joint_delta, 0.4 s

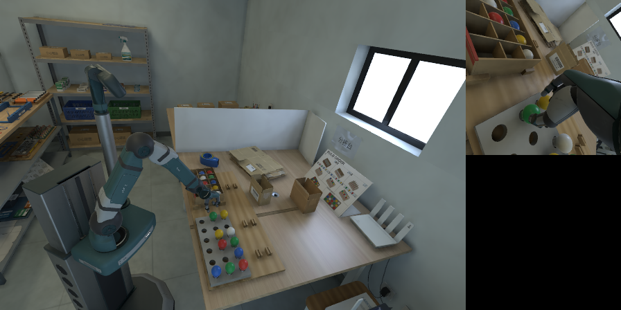R joints -57 22 124 -4 -11, 329 428 862, 11 -5 -99, 41 91 0, 31, tips 15 15 124, 16 78 126, 6 43 74. Torso joints 559. Base. Camera 692 -426 1761, -27 82 -51, 93 37 10

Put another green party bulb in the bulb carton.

R518505508491497499t500500500i500500500m500500500 B500500500
